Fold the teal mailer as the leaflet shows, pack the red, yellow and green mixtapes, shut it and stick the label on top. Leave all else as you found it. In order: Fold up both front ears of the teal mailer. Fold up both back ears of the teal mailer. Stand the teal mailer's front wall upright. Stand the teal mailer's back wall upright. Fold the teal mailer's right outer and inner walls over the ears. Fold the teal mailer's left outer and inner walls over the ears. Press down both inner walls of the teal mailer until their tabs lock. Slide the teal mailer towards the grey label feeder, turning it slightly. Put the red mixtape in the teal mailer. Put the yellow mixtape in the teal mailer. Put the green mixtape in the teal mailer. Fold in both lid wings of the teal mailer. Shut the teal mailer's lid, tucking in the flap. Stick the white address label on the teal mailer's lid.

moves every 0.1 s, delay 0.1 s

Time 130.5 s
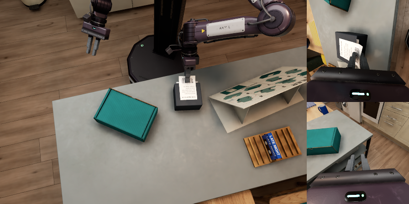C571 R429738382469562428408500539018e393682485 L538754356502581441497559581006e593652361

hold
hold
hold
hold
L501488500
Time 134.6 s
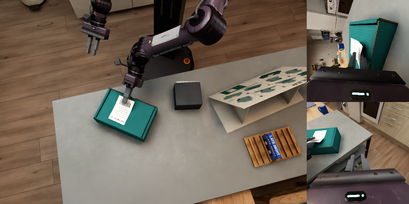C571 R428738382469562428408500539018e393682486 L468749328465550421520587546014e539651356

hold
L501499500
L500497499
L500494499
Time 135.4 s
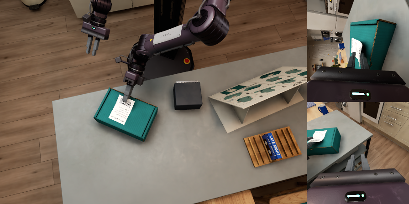C571 R428738382469562428408500539018e393682486 L469747331465550421521586546014e541650355

L505498508
hold
L501499500
hold
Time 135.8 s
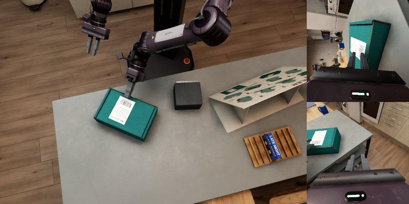C571 R428738382469562428408500539018e393682486 L470746334465550421521586546014e543651355

L501499501501500500500
L500497498506500498500
L498494494512500495500
L498494493515500494500e517498497
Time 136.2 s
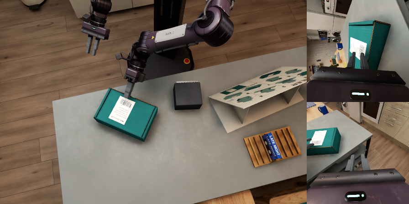C571 R428738382469562428408500539018e393682486 L470746333467556424523583551014e545651355

L498496493515500493500e509497498
L497497493515500493500
L497499494515500493508
L498501493515500493500
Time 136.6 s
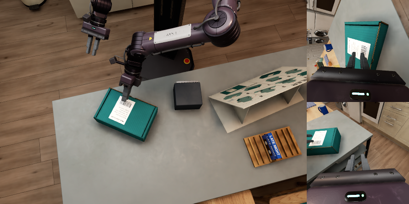C571 R428738382469562428408500539018e393682485 L468744329474575440531566569014e550650354

L498502493515500494505
L498503494515500494500
L498504494515500493508
L498504493515500493500
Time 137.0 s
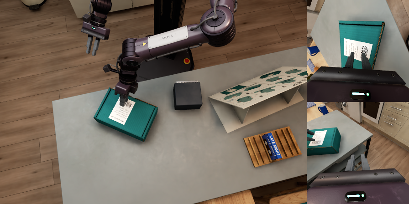C571 R428738382469562428408500539018e393682485 L467746326482590459536544582022e547650354

L497504494515500494500
L498505494515500494500
L498505493515500493500
L499504494514500494500
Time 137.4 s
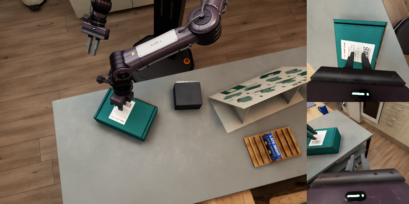C571 R428738382469562428408500539018e393682485 L465748323492598482540520590022e538651356

L500504496512500494500e454506521
L500507497508500496500e458509523
L499511498503500499500e471515519
L502513500e485513512
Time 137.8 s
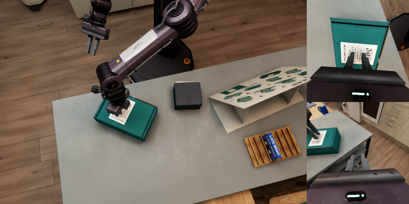C571 R428738382469562428408500539018e393682485 L464752321499600498541502591022e521654364

hold
L503501501
L503490501
L500484503500499500540
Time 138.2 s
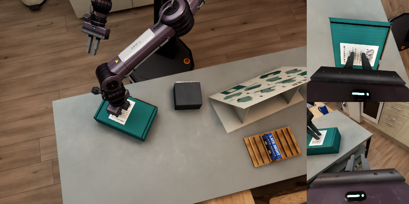C571 R428738382469562428408500539018e393682485 L464752320499600498541502591022e518656367

L495486506500499500540
L492493508500500500540
L490498508500500500540
L492502506500500500540
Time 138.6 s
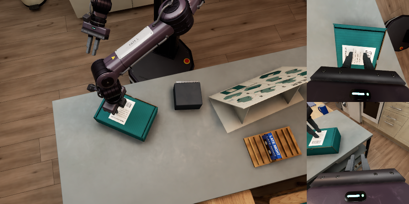C571 R428738382469562428408500539018e393682486 L460748322499600498540502592039e517653366

L497504503500500500526
L502509501
L504516502e493511509
L503514502
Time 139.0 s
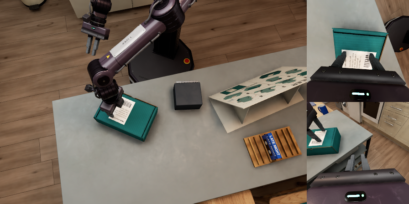C571 R428738382469562428408500539018e393682485 L458752323500600498540502592072e511657372

L503507503
L504501503
L504491503
L515486497
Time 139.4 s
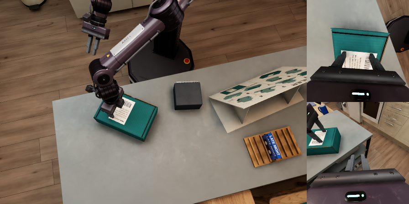C571 R428738382469562428408500539018e393682485 L458752323499600498540502592072e510658373

L536488488
L539496488
L521503494
L504509500
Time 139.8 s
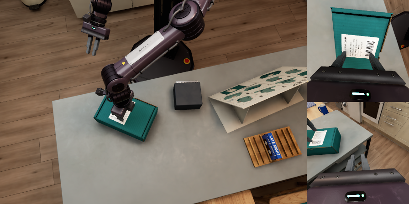C571 R429738382469562428408500539018e393682485 L470750318499600498540502592072e525652361

L499513502
L500511503
hold
hold
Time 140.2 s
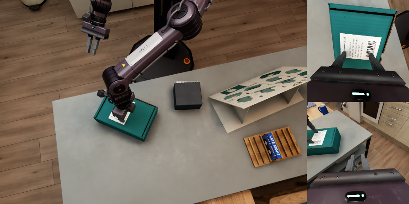C571 R428738383469562427408500539018e393682486 L470753318499600497540503592072e524655363

hold
hold
L506485503500501500500
L513467504499501501500
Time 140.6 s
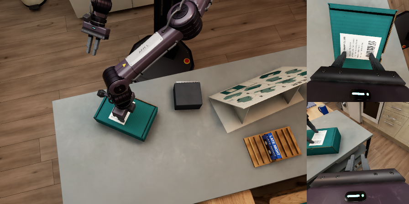C571 R428738382469562428408500539018e393682485 L470752318499600497540503592072e524655363

L527467503496500502500
L539478505493500503500
L546484505492500504500
L548486505492500505500
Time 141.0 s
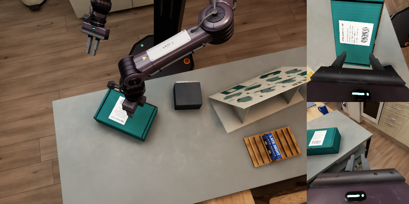C571 R428738382469562428408500539018e393682486 L482740319496599489540512591072e546646354

L548489505491500504500
L547490505491500504500
L548490506491500504500
L548489506491500504500
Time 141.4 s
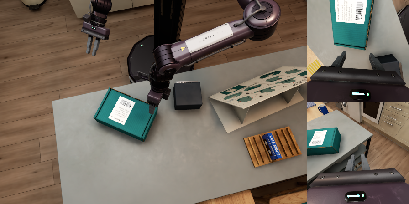C571 R428738382469562428408500539018e393682486 L504735321489596475539527588072e575643355

L532493504
L512498502498500501500
hold
L498500501
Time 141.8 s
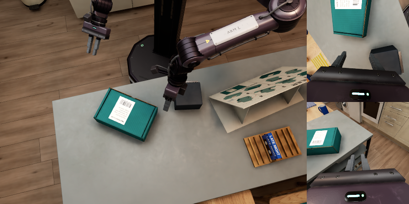C571 R429738382469562428408500539018e393682486 L515733322486594468537535586072e592642361

hold
hold
hold
hold
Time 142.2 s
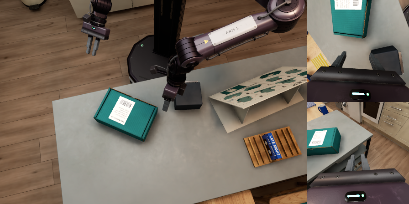C571 R429738382469562428408500539018e393682486 L514733322486594468538535586072e592642361

hold
hold
hold
hold
hold
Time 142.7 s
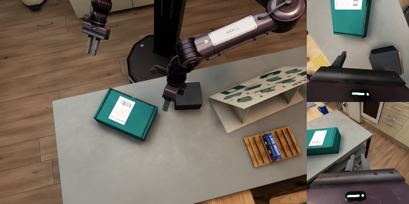C571 R429738382469562428408500539018e393682485 L514733322486594468538535586072e592642361

hold
hold
hold
hold
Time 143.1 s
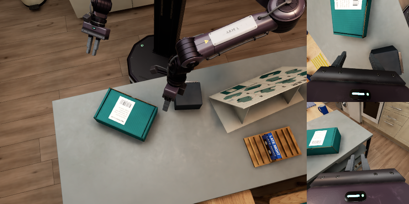C571 R429738382469562428408500539018e393682485 L514733322486594468538535586072e592642361

done
